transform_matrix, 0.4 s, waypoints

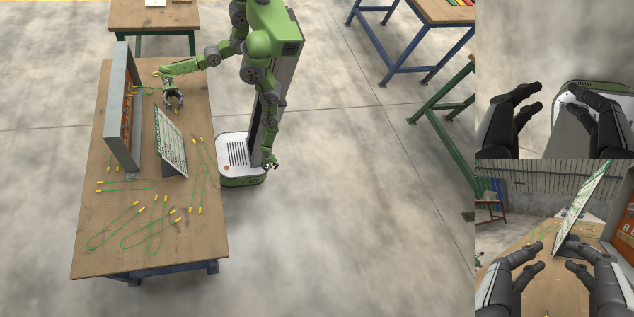R 467 55 953, -17 98 -13, 97 19 12, 34, tips 18 -25 146, 18 25 146, -18 25 147, -18 -25 147. L -148 275 491, -27 11 -96, 96 1 -27, 40, tips 18 28 147, 18 -28 147, -18 -28 147, -18 28 147. Base. Camera 340 1074 2112, -14 -48 -87, -99 14 8
right matrix: -0.146 0.974 -0.174 0.467 0.105 0.190 0.976 0.055 0.984 0.124 -0.130 0.953; gripper: 0.034; thumb: 0.018 -0.025 0.146; index: 0.018 0.025 0.146; middle: -0.018 0.025 0.147; ring: -0.018 -0.025 0.147
left matrix: 0.026 0.962 -0.273 -0.148 0.994 0.006 0.113 0.275 0.110 -0.274 -0.955 0.491; gripper: 0.040; thumb: 0.018 0.028 0.147; index: 0.018 -0.028 0.147; middle: -0.018 -0.028 0.147; ring: -0.018 0.028 0.147
base: 0.000 0.000 0.000

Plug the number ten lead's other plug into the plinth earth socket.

right matrix: -0.072 0.971 -0.229 0.478 0.295 0.240 0.925 -0.007 0.953 -0.001 -0.304 0.916; index: 0.018 0.024 0.146; ring: -0.018 -0.025 0.146
left matrix: 0.026 0.962 -0.273 -0.147 0.994 0.006 0.113 0.275 0.110 -0.274 -0.955 0.491; index: 0.018 -0.028 0.146; middle: -0.018 -0.028 0.146; ring: -0.018 0.028 0.146
